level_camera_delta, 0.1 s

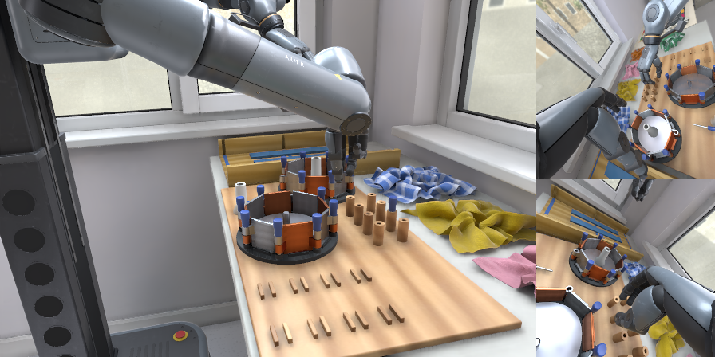R 134 235 685, 2 100 6, 44 -7 90, 23, tips 17 27 123, 25 67 125, 6 66 125, -13 41 63. L 50 93 923, 1 100 0, -81 1 59, 96, tips 17 13 122, 29 -106 123, 6 -107 125, -18 -107 121. Base. Camera 368, -1 34 94, 100 4 0

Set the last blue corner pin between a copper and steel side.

R551499487499500500499t500500500i500499500m500499500r500499503 L501501500500500500500t500500500 B500500500
